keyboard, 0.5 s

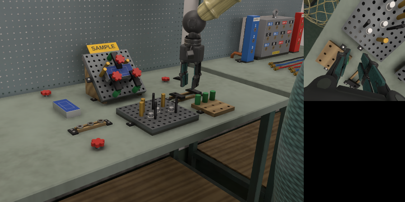R 161 369 1180, 1 100 1, -88 0 48, 33. Base. Camera 489, 1 36 93, 100 -3 0

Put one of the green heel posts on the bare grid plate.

> d37 f29 w25 e6
